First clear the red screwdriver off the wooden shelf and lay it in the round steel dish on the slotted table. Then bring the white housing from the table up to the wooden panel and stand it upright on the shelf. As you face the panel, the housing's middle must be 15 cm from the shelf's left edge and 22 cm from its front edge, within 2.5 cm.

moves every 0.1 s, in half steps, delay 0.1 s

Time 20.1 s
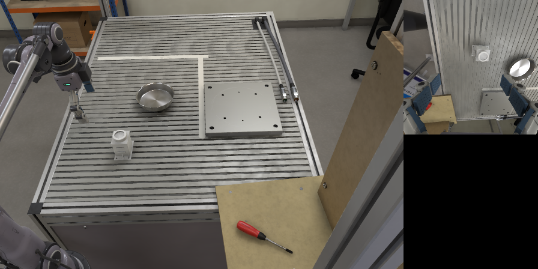C548 R415657417508599509495491599106

hold
R512504495500502500500
R530512488503504499500
R557524479506508496500
R584534471510512494494
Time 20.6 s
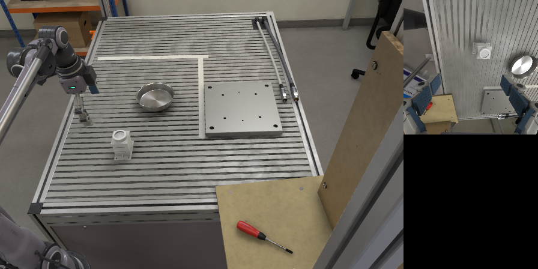C548 R419659415509599510497490599106

R601540463509514491500
R610544459508516488487
R610544454507516486500
R609544452504518484490
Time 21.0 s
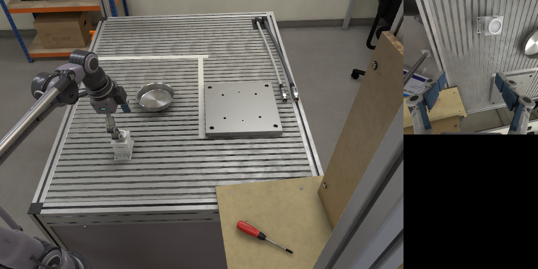C548 R445669406518597516508482598088

R611544448502518483500
R609544447500518482493
R606546444496520480500
R606546441493520479487
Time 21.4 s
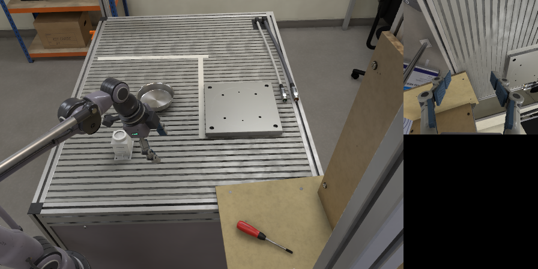C548 R466678395530594514518480596075

R605546438490520479500
R602544435487520480491
R601544432482522482500
R598546428479522483500
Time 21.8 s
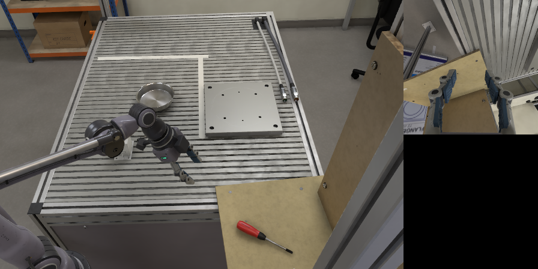C548 R489688381545590501530484594056

R593546430478522487500
R589544430477522488500
R572534440479518492500
R550524458484514496500
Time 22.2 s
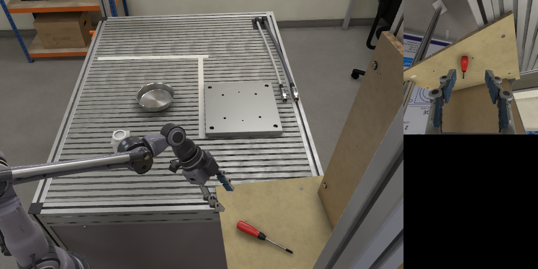C548 R510699365551583478545496589056

R530514477490508497500
R513506491
R503502499498502499500
hold
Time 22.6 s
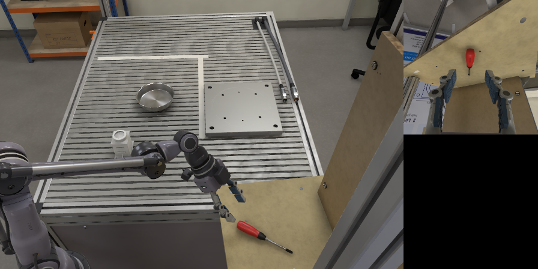C548 R514701361551581472548500587056

hold
R506512496
R513532491
R522550487500502500500
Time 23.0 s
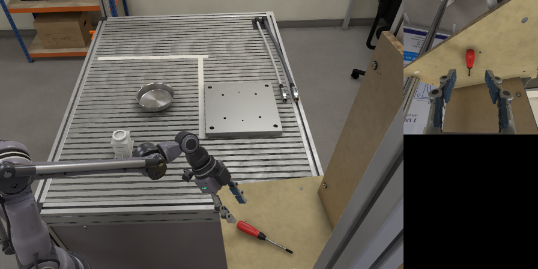C548 R515703361551581472549500587056

R529564483500504500500
R526558484500504500500
R519540489
R510524494
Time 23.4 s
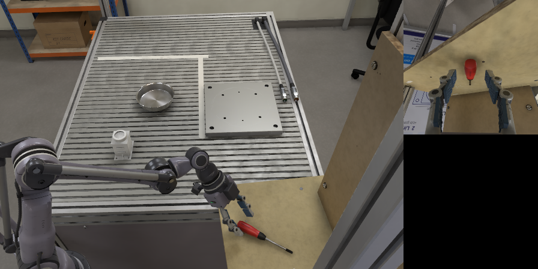C548 R520715358550581470551500586056

hold
hold
R501498503500500500465
hold
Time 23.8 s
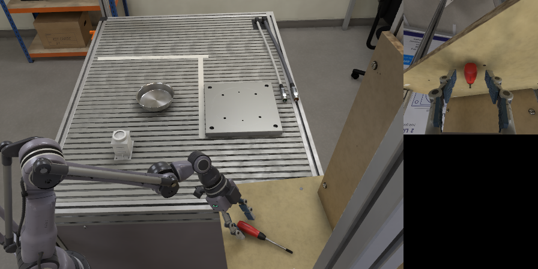C548 R521717357550581470551500586054

R500500500
hold
hold
hold
R494480504
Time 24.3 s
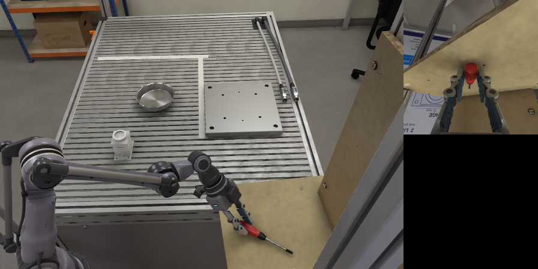C548 R521717357550581470551500586024

R486456511
R479432530500496500500
R477418551498490499500
R484432581499482497500
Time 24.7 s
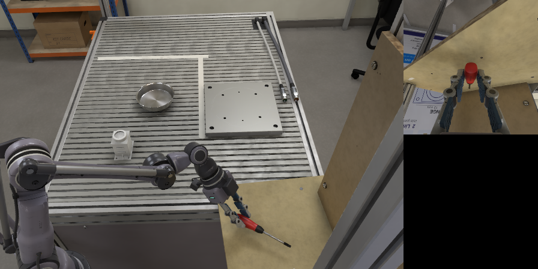C548 R518706362551581472549500587024

R492456610498474495500
R486480623498466495500
R472496623498460495500
R455502621501458494500
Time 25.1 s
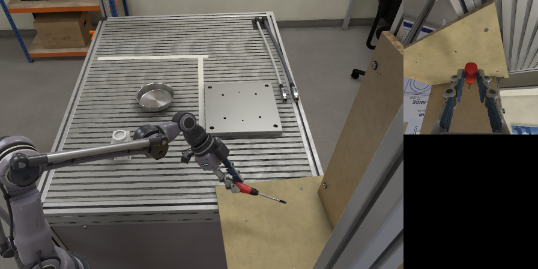C548 R515698382557580480533500594024

R442502616501458494500
R433502612501458494500
R430504608500458496500
R427504606500458496500
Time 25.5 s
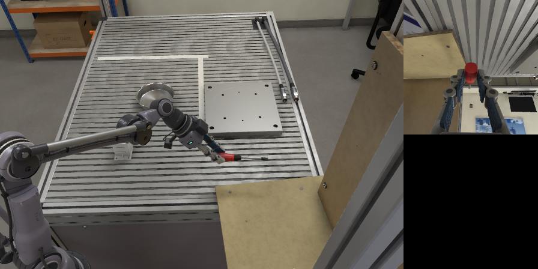C548 R501698411565576501498500600024

R423504605501458494500
R422502602503458495500
R419502603504458496500
R419502603504458496500
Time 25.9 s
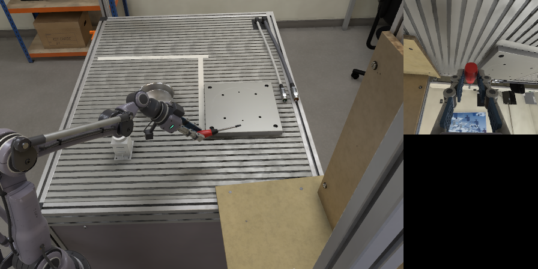C548 R484699433564573522467500595024

R418502602503458495500
R419504600503458495500
R418504597504458496500
R415502598505458498500
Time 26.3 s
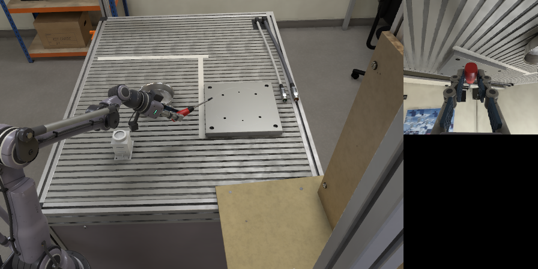C548 R468699453559570540443500582024

R415502598504458497500
R419502596504460496500
R422502589506462496500
R440500566504472500500
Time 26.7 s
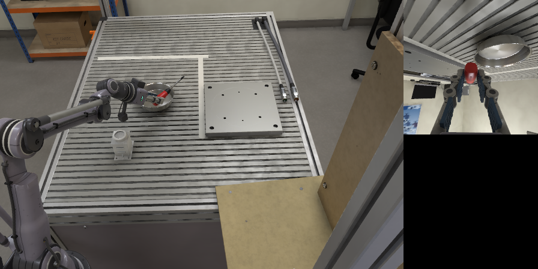C548 R449700474545567559421500561024

R459500547503480499500
R481500524
R495500506502496501500
hold
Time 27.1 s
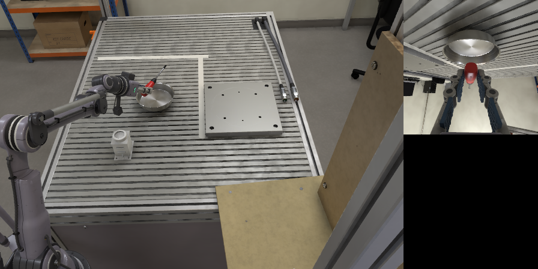C548 R439700485536565567412500548024

hold
R507514508
R512530517
R515548523498502499500
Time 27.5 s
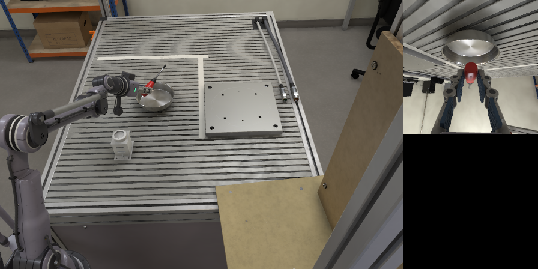C548 R440702486535565567412499547024

R515562523
R512558517
R504546509
R501532503
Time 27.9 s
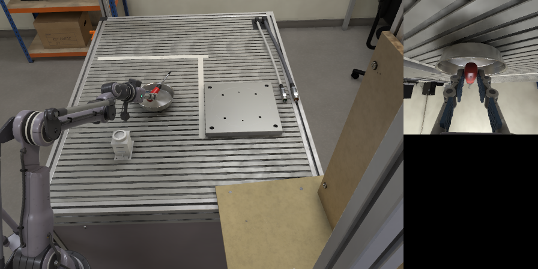C548 R443714491536565566412500548024

R500520500
R500508500
hold
hold
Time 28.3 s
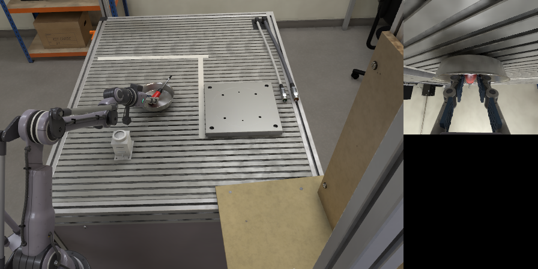C548 R443718491536565567412500548024

R500500500500500500500
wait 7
R500500500500500500518
hold
hold
hold
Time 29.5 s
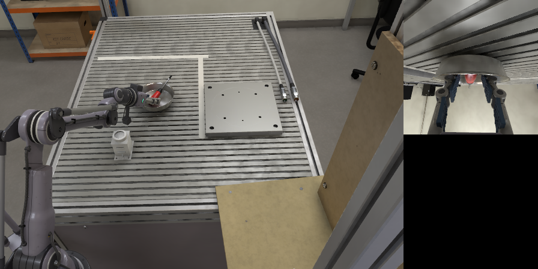C548 R443718491536565567412500548042

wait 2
R497482496
R496460489499500502500
R491434478503506508500
R488414465507512517500
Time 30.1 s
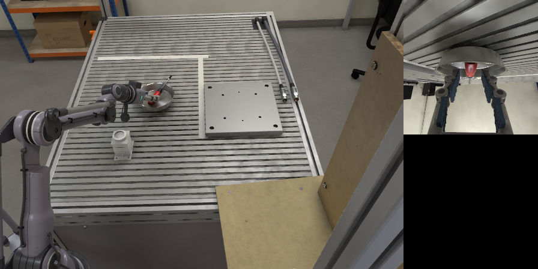C548 R442712489536566566412499548042

R483408449514524534500
R481416435521536548500
R482432428523542556500
R481448430522544558506
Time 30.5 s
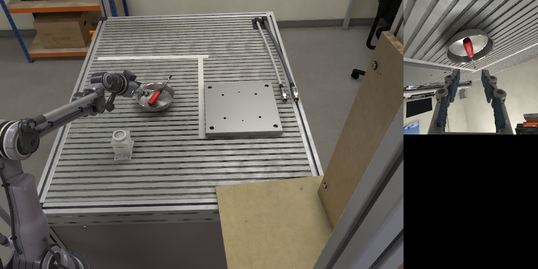C548 R438691475529568567433464565042

R482460433520546559500
R485466432519546561512
R485468432517546560500
R483472436515546559506
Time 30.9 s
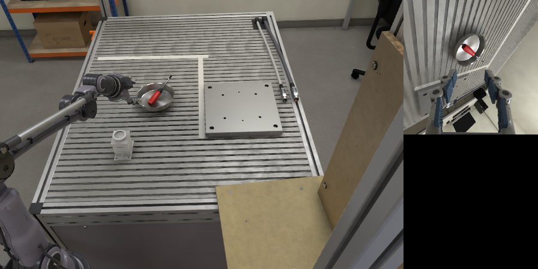C548 R435683462522570568475436573054

R484478434513548560500
R484484434511548559506
R484492434508548560500
R484500434506548559513
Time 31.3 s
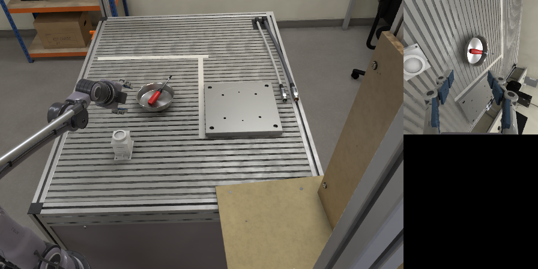C548 R431679445514572568539433563066

R482508433504548558500
R484518434504548558508
R484530434502550559500
R484540434500550558500
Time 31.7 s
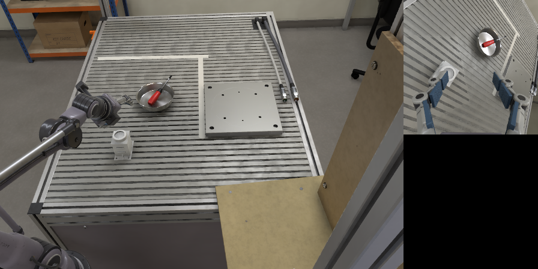C548 R428681432507574567579455542084

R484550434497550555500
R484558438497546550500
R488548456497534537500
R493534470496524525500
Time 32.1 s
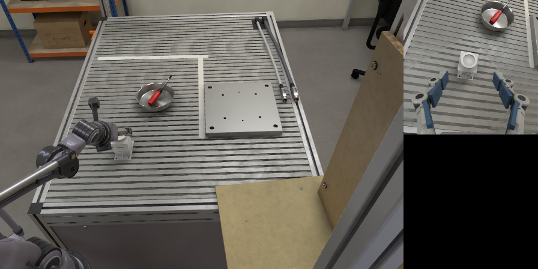C548 R424692419500576565599492509084

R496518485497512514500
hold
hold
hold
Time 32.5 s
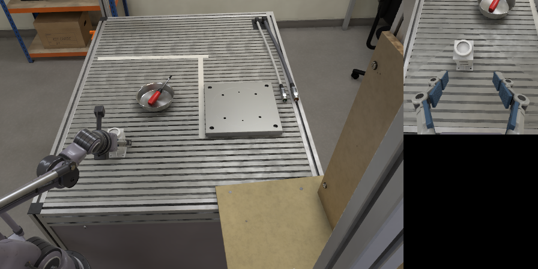C548 R424696416498576564600501502084

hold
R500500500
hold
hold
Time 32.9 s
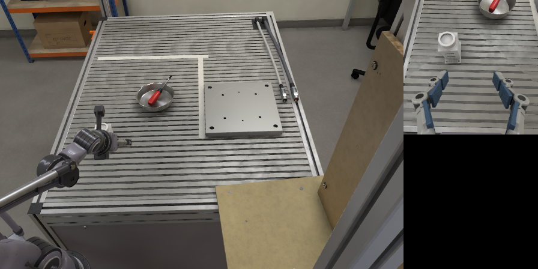C548 R424696416498577564600501502084

R487504512
R474510525501498498500
R460514540501496498500
R449518548500494500500
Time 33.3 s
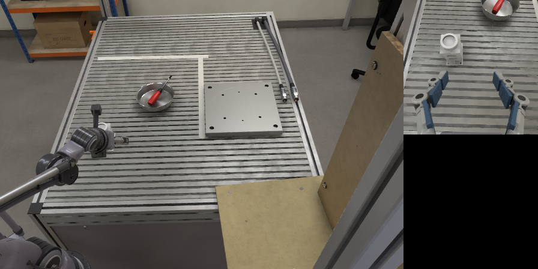C548 R420697420498576564600500503084

R446522554500494500500
R452528556500494500500
R465538556
R478548554500498500500
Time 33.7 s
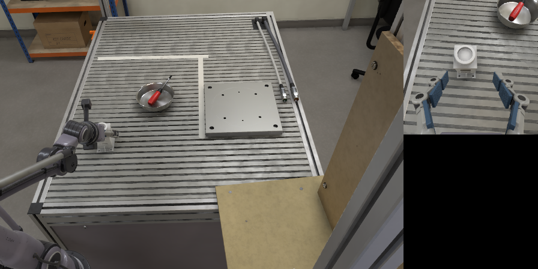C548 R408704433496576564600499507084

R488552550
R495548542
R498536530
R499522520
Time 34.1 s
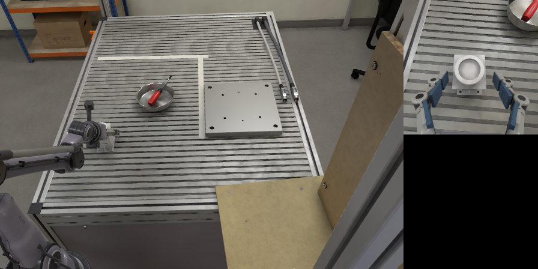C548 R406714443496576565600499507084

R500512509
R499504502
hold
hold
R500498500500500500466
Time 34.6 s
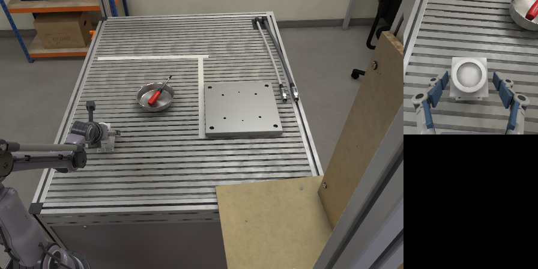C548 R406716444496576564600499508084

hold
R500500500
hold
hold
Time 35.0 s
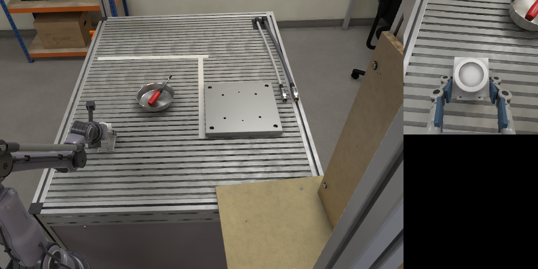C548 R406716444496576564600499508053

hold
hold
hold
R500480500
R506458496
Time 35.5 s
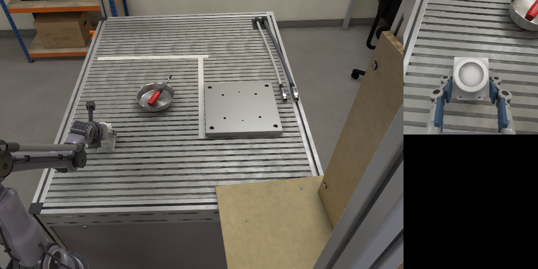C548 R406715444496576564600499508053

R535442484500508500500
R565436472502518501500
R591454461502524501500
R609476452501530498500
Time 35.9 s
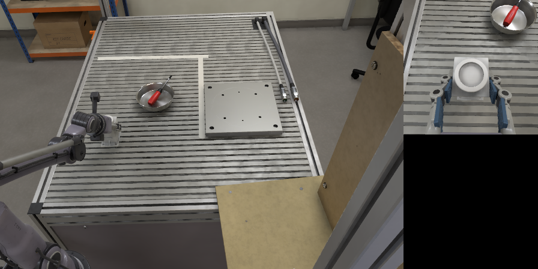C548 R416703440500576564600500499053

R617492449501532498500
R617498449501532498500
R620500448500532500500
R620500448498534499500
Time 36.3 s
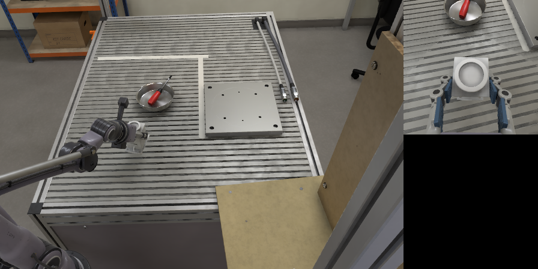C548 R445701427517576563596500474053

R618502447498534499500
R618502447501532498500
R618500447501532498500
R618500447498534499500
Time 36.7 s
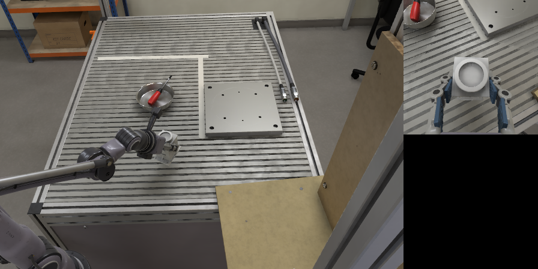C548 R470701416531576557587500452053

R619500445498534499500
R617500445498532499500
R617500445500532500500
R617500445501534498500
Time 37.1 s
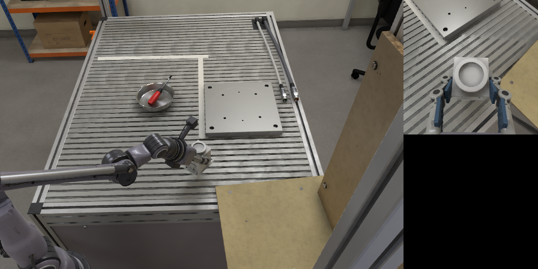C548 R496701404543577548573501432053

R616500442499534497500
R615500439498534499500
R611500439500534500500
R613500436500534500500
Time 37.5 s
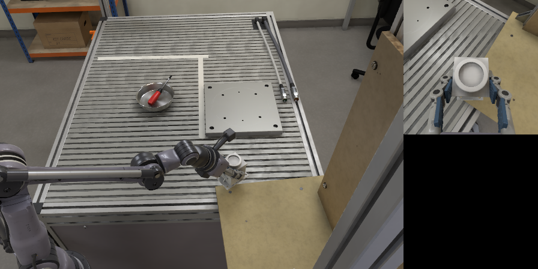C548 R521701390554577535554501416053

R610500432498536499500
R610500428499536497500
R602502426501536498500
R598506424500536500500
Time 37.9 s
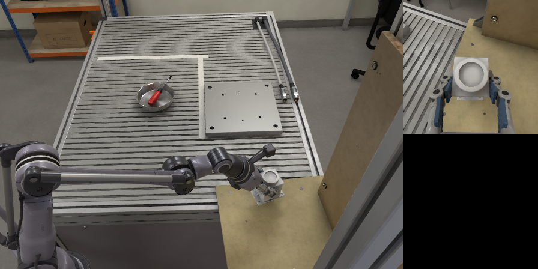C548 R544701375561576520530501405053

R586520431498532499500
R571532444498526499500
R541536467501516498500
R514532489
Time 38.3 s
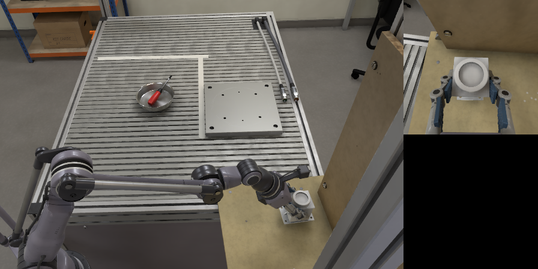C548 R559706363564577508512500401053

R503518499
hold
R499502502499500502500
hold
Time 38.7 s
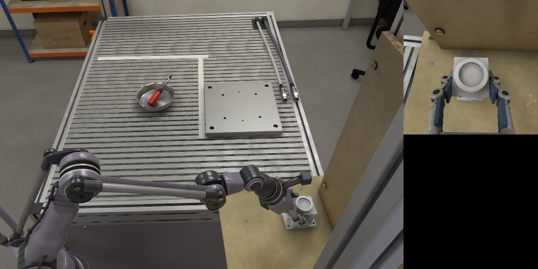C548 R560710363564576508511501401053

hold
hold
R500502500
R500506500
R500508500
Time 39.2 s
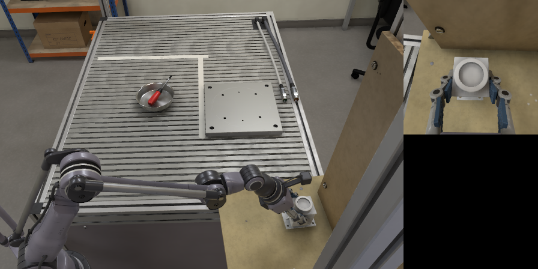C548 R560710363564577507511500401053

R500508500
R500508500
R500508500
R500508500
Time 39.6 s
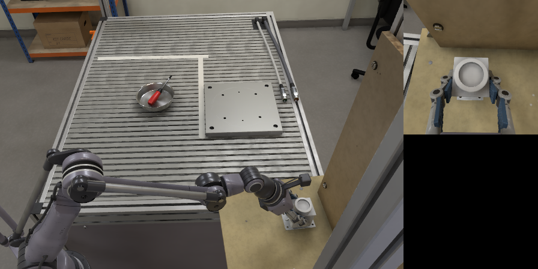C548 R560712363564577507511500401053

R500500500
hold
hold
hold
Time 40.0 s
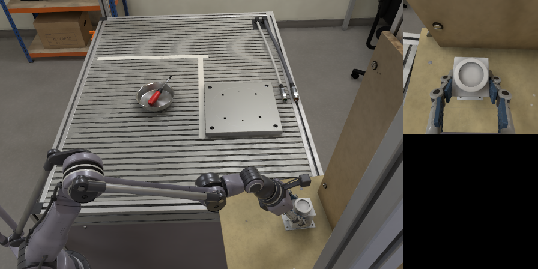C548 R560712363564577507511500401053

hold
hold
R500500500500500500531
hold
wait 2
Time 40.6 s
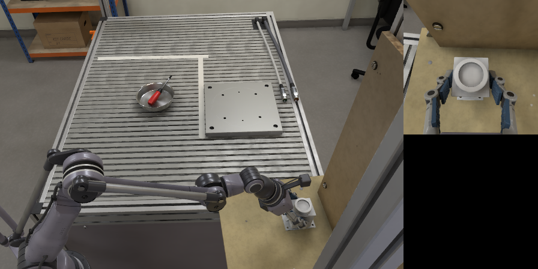C548 R560712363564577507511500401083

hold
R494492499
R483478498
R470460496
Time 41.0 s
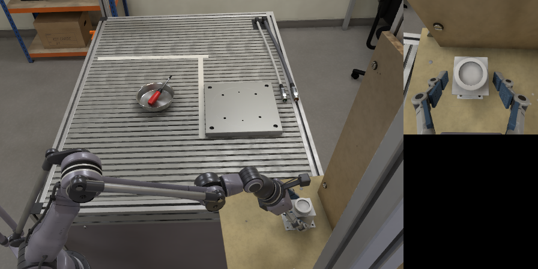C548 R559711363564577507511500401084

R458444495
R449432495
R445426495
R445426495
